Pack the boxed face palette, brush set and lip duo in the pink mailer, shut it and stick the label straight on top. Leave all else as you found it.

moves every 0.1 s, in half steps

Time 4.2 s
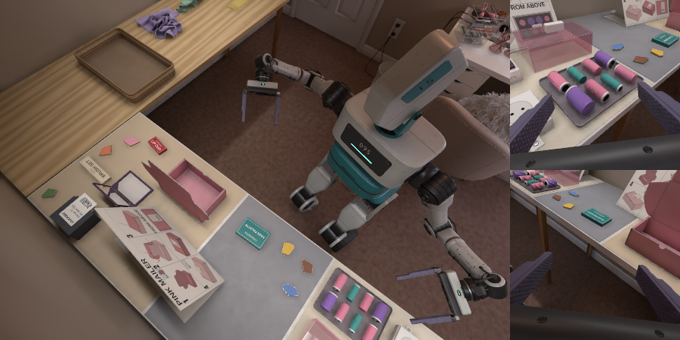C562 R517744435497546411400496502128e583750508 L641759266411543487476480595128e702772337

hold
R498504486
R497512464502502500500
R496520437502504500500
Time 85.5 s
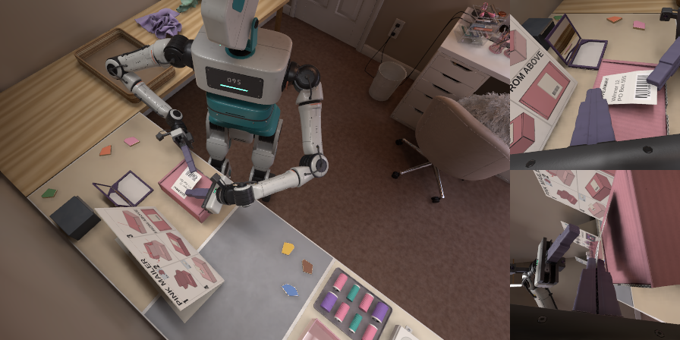C562 R452758381540511409515597519000e369718480 L448751356422557526531500595000e565726375

R503522505 L442540550
R503522505 L443540552
R503520503 L452538545
R500512502 L470534528
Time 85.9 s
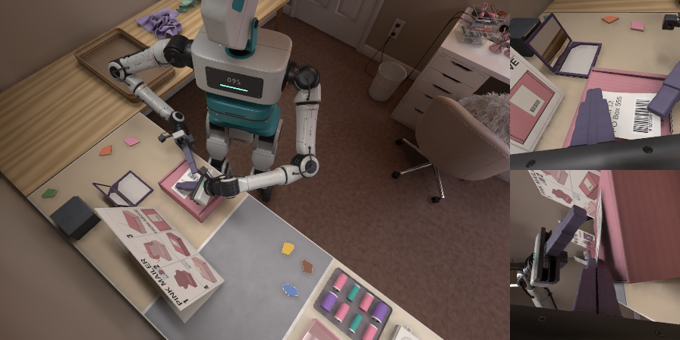C562 R453762382540511409515597518000e370721481 L436759366422557526531500595000e558730378

L488530511
L498522500
R502500500500500500512 L500518500
R500496500 L500514500
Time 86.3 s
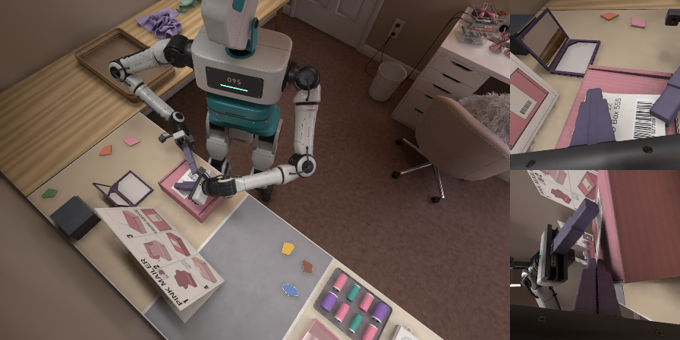C562 R453763382540511409515597518000e370721481 L434764368422557526531500595000e556732379

R502490501
R506490509
R512494515
R513498517
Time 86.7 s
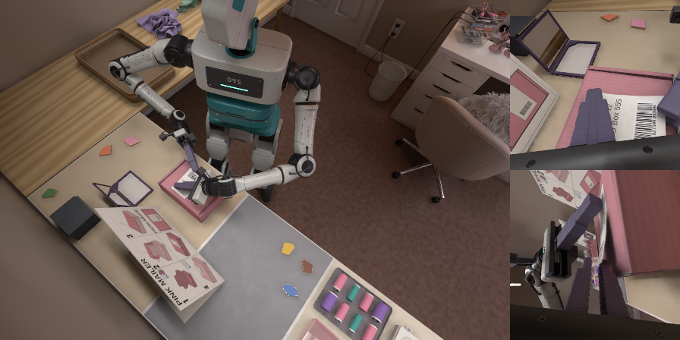C562 R454761384540511409515597519012e370720481 L434764368421556526531500595000e556733379

R515498517
R515496517
R512498515
R506500509
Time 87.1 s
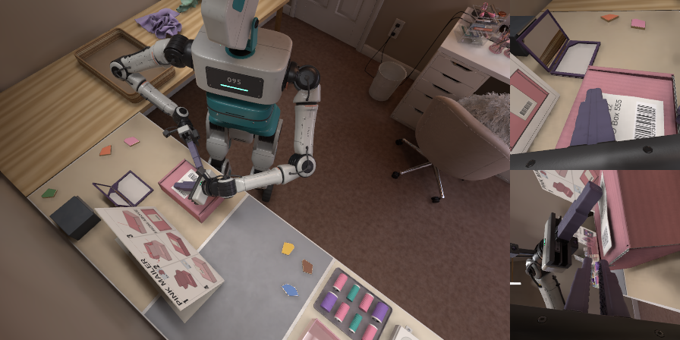C562 R457760387540511409515597518012e371721483 L434764368421556526531500595000e556733379

hold
hold
R480484503500500506506 L516514514
R457468509498498515520 L528514530
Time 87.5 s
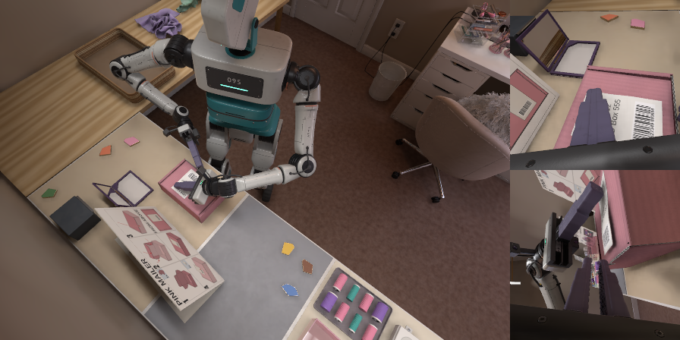C562 R456759388540511409513597518012e370719483 L435764369421556526531500595000e558733380

R438460522497496521500 L532514537
R424456534496498524536 L533514539
R421460547494498526500 L533514539
R424464559492496527524 L533514539
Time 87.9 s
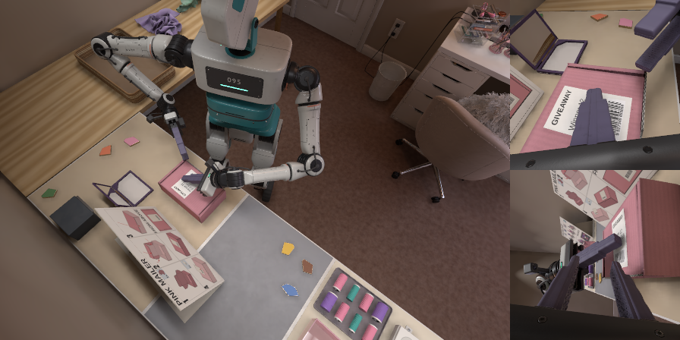C562 R440750396539516410495599516048e362691485 L442764377421556525531501595000e566735382

R433472569495494528500 L534514537
R444478570495494528506 L537514530
R459482556493496522500 L538514511
R474488537496498516500 L536512487
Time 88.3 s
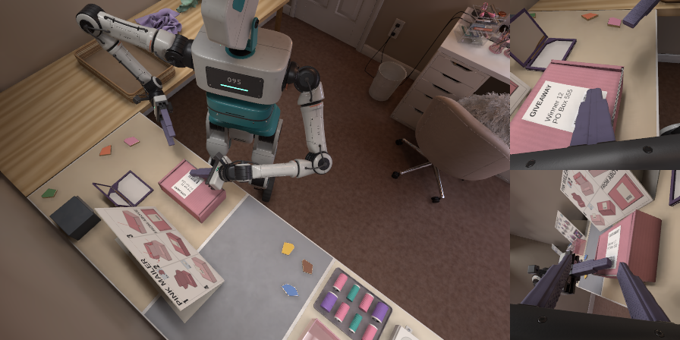C562 R427744410539521411474596511070e363666481 L449764383421556525531501595000e574735385

R488496519498498507500 L526512471
L510512465
L493512463
L478512462
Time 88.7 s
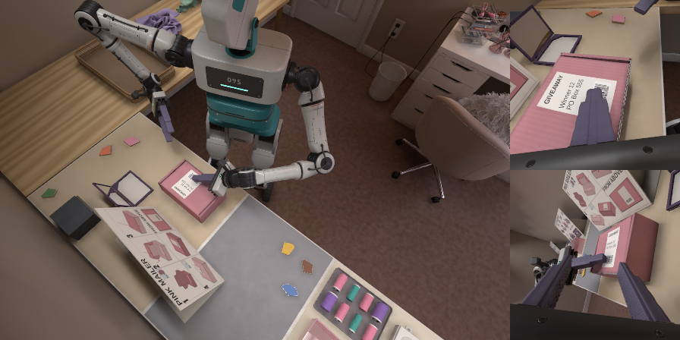C562 R426744413540521411471595510070e364664481 L450764376421556526531500595000e574734384

L475512459
L474512461
L474512461
L474512461
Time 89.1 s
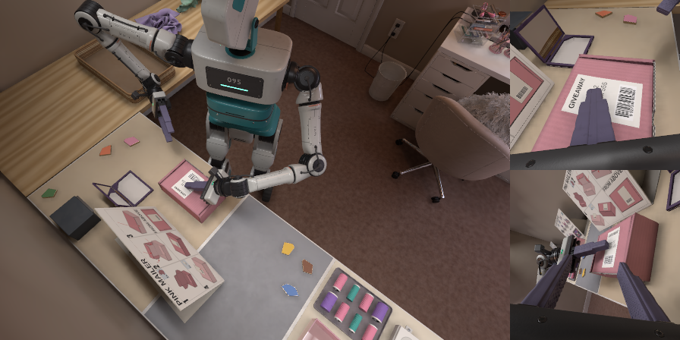C562 R426744413539521411471595510070e364664481 L444764367421556526531500595000e566733380

L476512463
L479510468
L491490480
L505468488499500496519
